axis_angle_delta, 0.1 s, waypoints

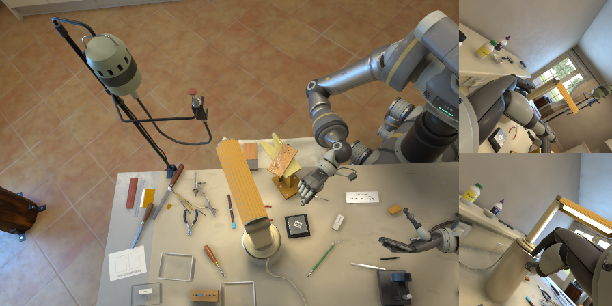R 656 -137 226, 70 8 -71, 72 -5 70, 6, tips 13 26 104, 13 53 105, 6 37 62, -8 34 56, -18 33 50. L 588 103 396, 7 -99 12, -99 -6 9, 81, tips 13 10 103, 18 -89 104, 3 -89 105, -11 -90 102, -24 -88 86. Camera 960 48 1387, -20 -39 -90, -72 68 -14

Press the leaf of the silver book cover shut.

done
